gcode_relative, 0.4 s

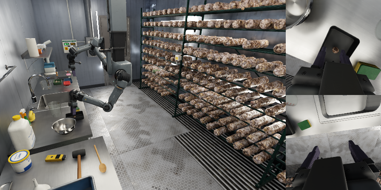R 435 -385 1269, 0 0 -100, 0 -100 0, 94. L 535 50 989, 19 8 -98, 24 -97 -4, 45. Base. Camera 577 1606 1823, -44 -80 -41, -88 48 2

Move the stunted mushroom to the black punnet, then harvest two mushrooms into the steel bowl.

T2 G91 G1 X35.6 Y60.9 Z44.1 A5.4 B-10.1 C10.7 S45.3
